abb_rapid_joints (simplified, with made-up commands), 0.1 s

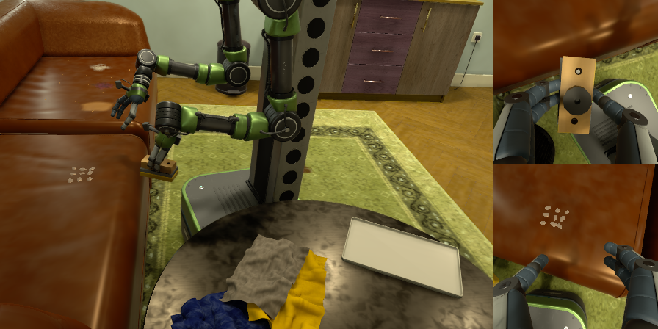R joints 9 -18 119 49 -85 62, 458 -171 595, 57 9 -82, 16 -99 0, 84, tips 0 -51 146, 12 50 147, -12 50 146. L joints -9 -17 116 44 -101 65, 366 78 552, 25 -19 -95, -58 -82 1, 38, tips 0 29 145, 12 -27 146, -12 -27 146. Torso joints 369. Base. Camera 559 1227 1284, -35 -77 -53, -93 36 9
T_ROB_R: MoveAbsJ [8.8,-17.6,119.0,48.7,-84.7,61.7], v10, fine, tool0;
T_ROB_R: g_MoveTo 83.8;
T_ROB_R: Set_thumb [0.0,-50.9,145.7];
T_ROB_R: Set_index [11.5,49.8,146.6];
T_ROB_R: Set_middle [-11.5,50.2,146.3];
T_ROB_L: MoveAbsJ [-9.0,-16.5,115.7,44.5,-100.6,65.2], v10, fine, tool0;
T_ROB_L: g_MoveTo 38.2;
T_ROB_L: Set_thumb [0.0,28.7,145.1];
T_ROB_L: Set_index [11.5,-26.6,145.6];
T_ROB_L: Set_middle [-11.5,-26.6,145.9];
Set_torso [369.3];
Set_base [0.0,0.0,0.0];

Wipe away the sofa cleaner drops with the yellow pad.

T_ROB_R: MoveAbsJ [8.8,-17.6,119.0,48.8,-84.7,61.6], v10, fine, tool0;
T_ROB_R: g_MoveTo 84.3;
T_ROB_R: Set_thumb [0.0,-51.2,145.7];
T_ROB_R: Set_index [11.5,50.3,146.7];
T_ROB_R: Set_middle [-11.5,50.1,146.7];
T_ROB_L: MoveAbsJ [-9.6,-8.3,108.0,44.0,-96.9,69.2], v400, fine, tool0;
T_ROB_L: g_MoveTo 23.2;
T_ROB_L: Set_thumb [0.0,-0.7,134.5];
T_ROB_L: Set_index [11.5,-0.6,135.7];
T_ROB_L: Set_middle [-11.5,-3.6,137.9];
